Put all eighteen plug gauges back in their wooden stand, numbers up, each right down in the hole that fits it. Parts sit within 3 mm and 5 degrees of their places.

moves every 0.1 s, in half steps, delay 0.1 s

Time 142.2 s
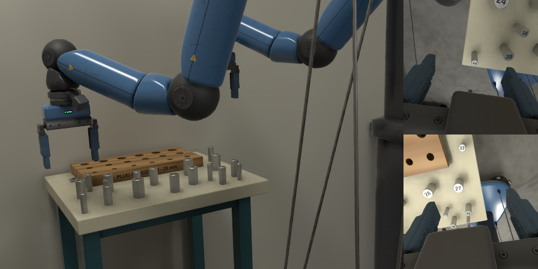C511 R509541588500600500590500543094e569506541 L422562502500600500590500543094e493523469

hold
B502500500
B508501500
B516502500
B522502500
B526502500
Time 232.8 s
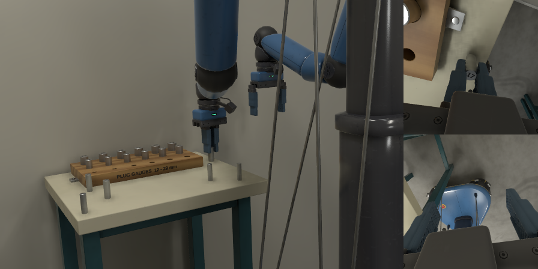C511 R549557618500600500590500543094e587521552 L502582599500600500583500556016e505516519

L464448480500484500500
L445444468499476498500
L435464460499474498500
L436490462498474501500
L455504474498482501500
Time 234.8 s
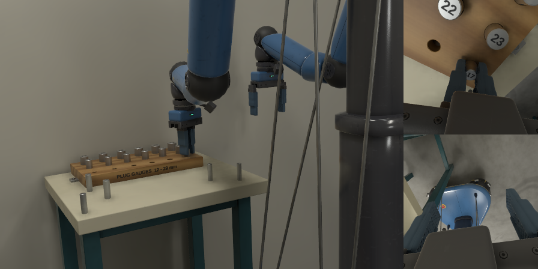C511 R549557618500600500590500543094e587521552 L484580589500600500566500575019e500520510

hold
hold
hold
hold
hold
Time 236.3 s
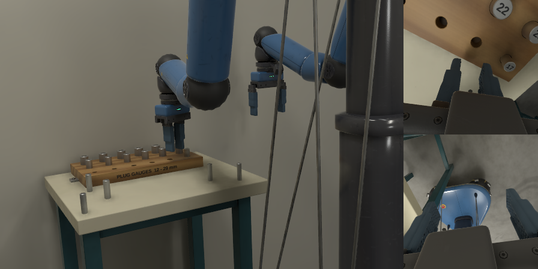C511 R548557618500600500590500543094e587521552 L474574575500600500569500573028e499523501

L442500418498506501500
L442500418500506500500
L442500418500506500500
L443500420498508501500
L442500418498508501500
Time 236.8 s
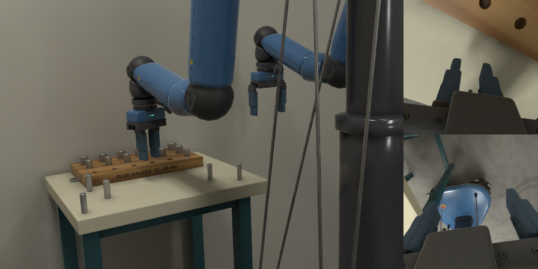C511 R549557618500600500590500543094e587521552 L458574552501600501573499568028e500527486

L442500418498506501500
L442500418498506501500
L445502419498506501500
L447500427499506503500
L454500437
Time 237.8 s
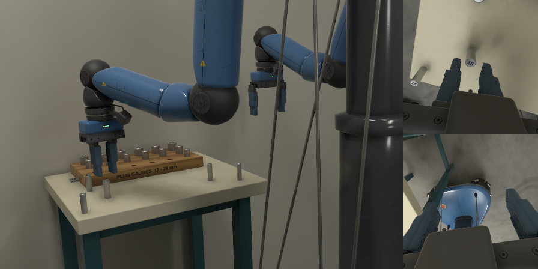C511 R548557618500600500590500543094e587521552 L436574522500600500579500561028e502527478

hold
L499518498
L501536497
L502534499
L500526500500500500472
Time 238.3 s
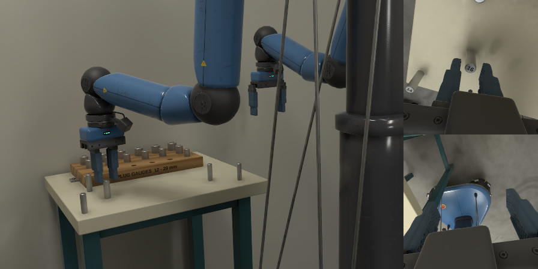C511 R548557618500600500590500543094e587521552 L437579521500600500579500561028e503528478

L500516500
L500506500
hold
L500500500
hold
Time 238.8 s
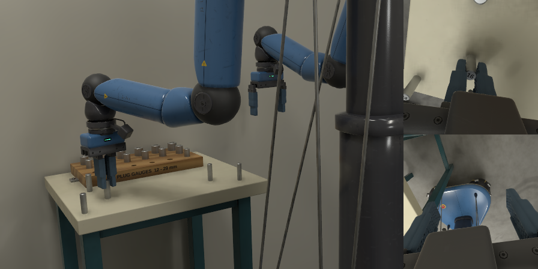C511 R549557618500600500590500543094e587521552 L437582522500600500579500561015e503528477

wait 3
L500482500
L500460500
L503442505
L508434514500498500500
L519446535
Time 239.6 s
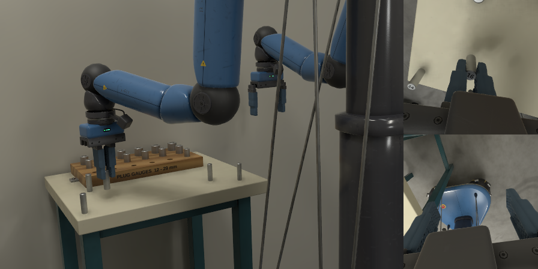C511 R548557618500600500590500543094e587521552 L437574522500600500579500561015e502527478

L534468559500498500500
L546488577500496500500
L552496590502494499500
L554500594501494497500
L554500594502494499500
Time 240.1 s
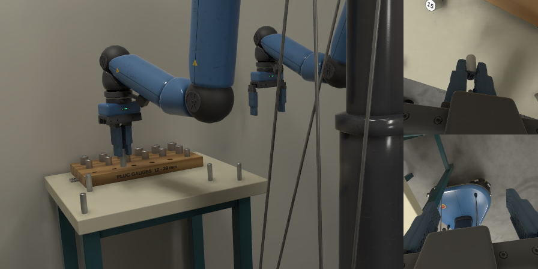C511 R548557618500600500590500543094e587521552 L447566539499600500577501564015e500527482

L555500595502494499500
L555500595502494499500
L555504595502494499500
L554510594
L549516587502496499500
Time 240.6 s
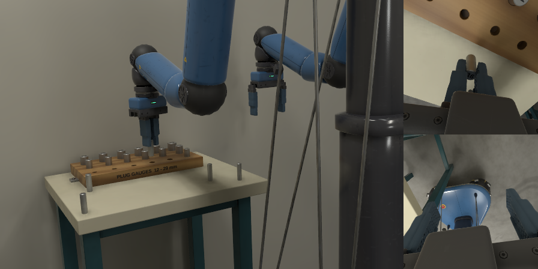C511 R548557618500600500590500543094e587521552 L462567565500600499573501569015e497525495

L544520574502494499500
L529518550
L514512527
L505506508
hold
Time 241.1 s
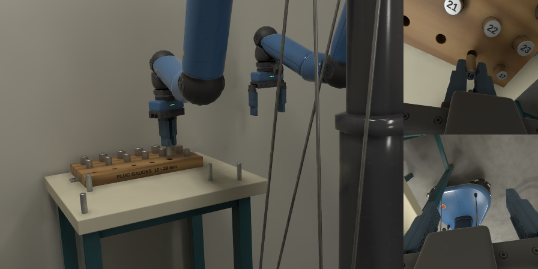C511 R549557618500600500590500543094e587521552 L471572582500600500571500571015e496521507

hold
hold
L498510501
L498520501
L499528498
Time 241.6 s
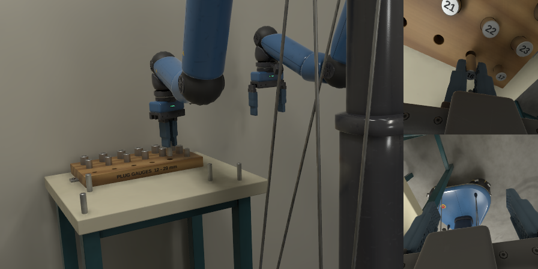C511 R549557618500600500590500543094e587521552 L471573582500600500571500571015e496521507

L499530498
L500526500
L500518500500500500512
L500510500
hold
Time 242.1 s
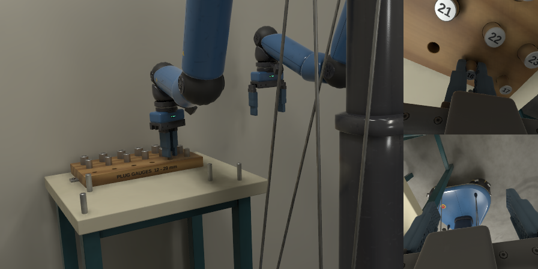C511 R549557618500600500590500543094e587521552 L471580582501600500571500571015e496521506

hold
L500502500
hold
hold
hold
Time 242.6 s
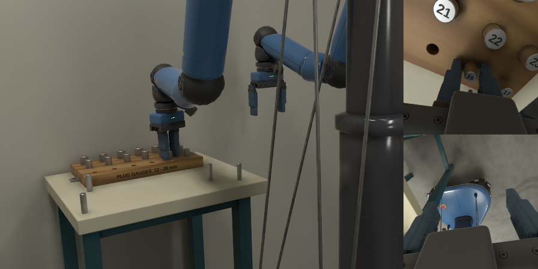C511 R548557618500600500590500543094e587521552 L471581582501600500571500571027e496521506

hold
hold
L500488500
L500474500
L499470498
L497472495
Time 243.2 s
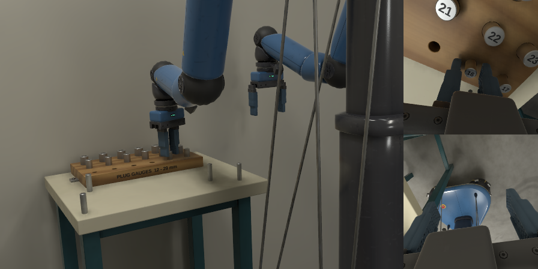C511 R548557618500600500590500543094e587521552 L471578582501600500571500571027e496521506

L483484485
L467494469498502501500
L444500448500504500500
L427500432500504500500
L420500428500504500500
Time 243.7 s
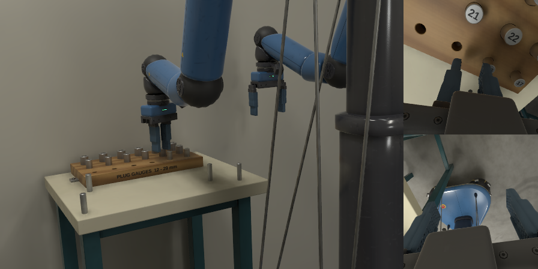C511 R549557618500600500590500543094e587521552 L464574575500600500572500570027e495523502

L418500426498506501500
L417500424499506503500
L418500426501504502500
L418498426500504500500
L418498426498506501500
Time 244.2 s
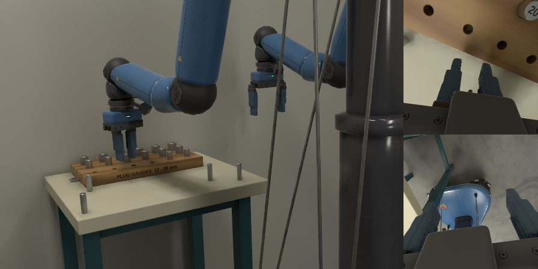C511 R549557618500600500590500543094e587521552 L441574555500600501575499566027e492524493

L424500432
L435500441498504501500
L457500461
L477498482
L491498494
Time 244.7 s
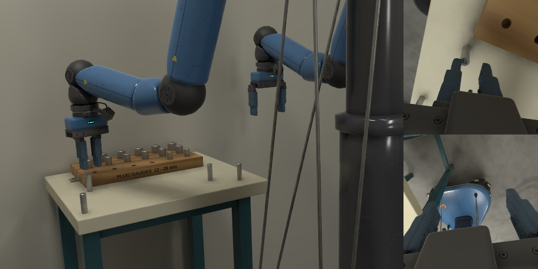C511 R548557618500600500590500543094e587521552 L423574538501600500578499563027e486524490

hold
hold
hold
L500518500
L502536499
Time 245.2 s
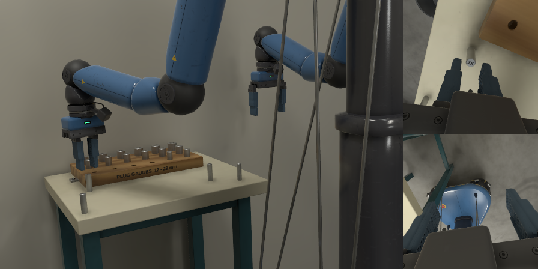C511 R549557618500600500590500543094e587521552 L422574537500600500578500563027e486524490

L502536499
L500526500500500500473
L500516500
hold
hold
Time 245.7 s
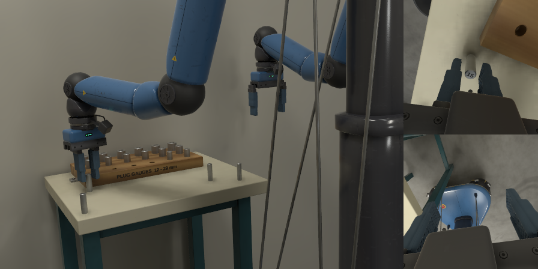C511 R548557618500600500590500543094e587521552 L422582537500600500578500563027e486524490

L500500500
hold
hold
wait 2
L500482500
L501462502
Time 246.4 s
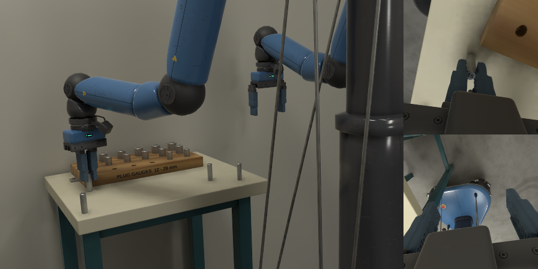C511 R549557618500600500590500543094e587521552 L422582537500600500577500563014e486524490

L505442504
L511432510
L528446525500498500500
L544470544
L558488558500498500500
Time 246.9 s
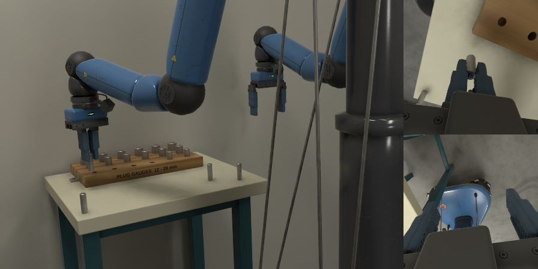C511 R548557618500600500590500543094e587521552 L425568540500600500577500564014e486524491

L567496569500496500500
L569500573502496499500
L569500573502496499500
L569504573502496499500
L568508571502496499500
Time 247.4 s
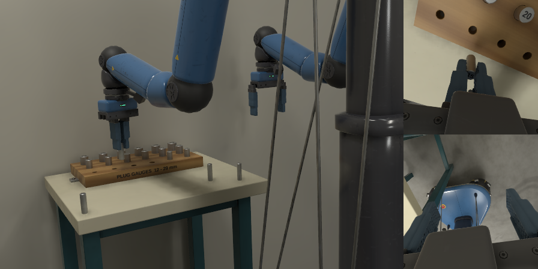C511 R548557618500600500590500543094e587521552 L443567559499600500575501566014e491523496

L564516564500496500500
L554520556500496500500
L536516539
L519512519
L506506506
